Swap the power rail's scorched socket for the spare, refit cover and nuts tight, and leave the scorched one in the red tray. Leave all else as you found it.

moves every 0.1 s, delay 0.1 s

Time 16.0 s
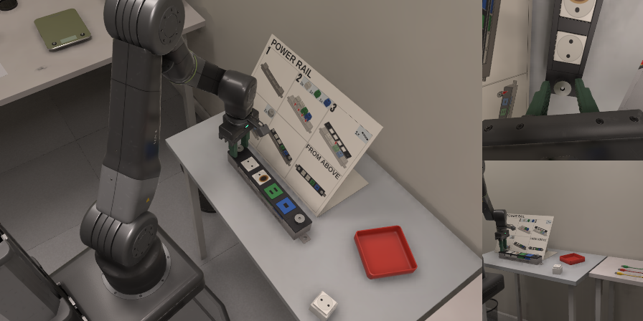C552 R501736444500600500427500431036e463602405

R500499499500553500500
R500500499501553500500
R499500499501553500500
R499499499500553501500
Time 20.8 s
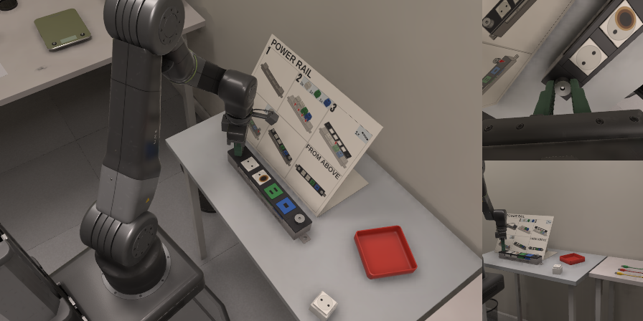C552 R501735444500600500494500400022e463601405

R500499499501447500500
R500499499501449500500
R500499499500458500500
R500499499500470500514
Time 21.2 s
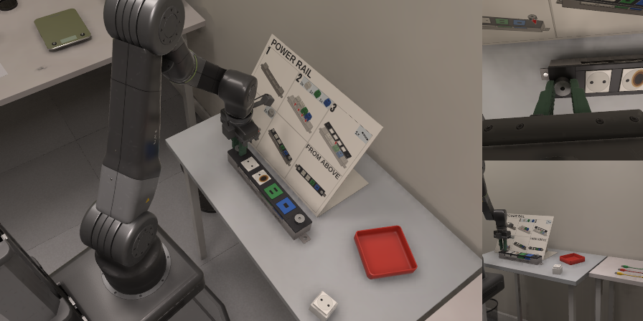C552 R501735444500600500564500423022e463601405

R500499499501483500500
R500499499501492500500
hold
hold
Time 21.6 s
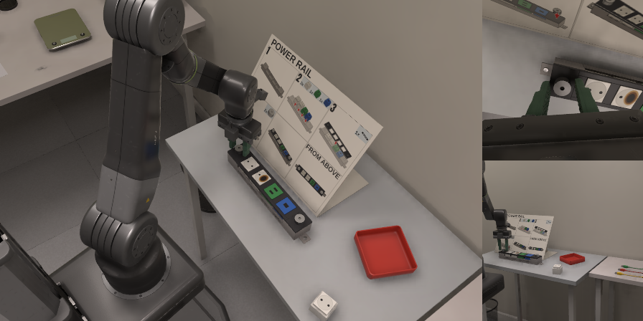C552 R501735443500600501580500440036e463601405

hold
hold
R499500500500508500500
R499500500500518500500
R500500499500533500500
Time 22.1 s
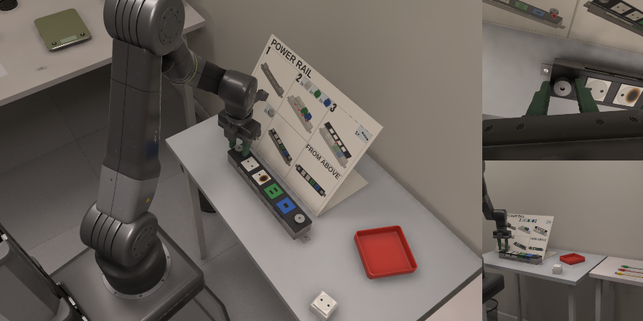C552 R501735444500600500575500434036e463601405

R500499499500546500500
R500499499500552500500
R499499499500553500500
R499500499500553500500
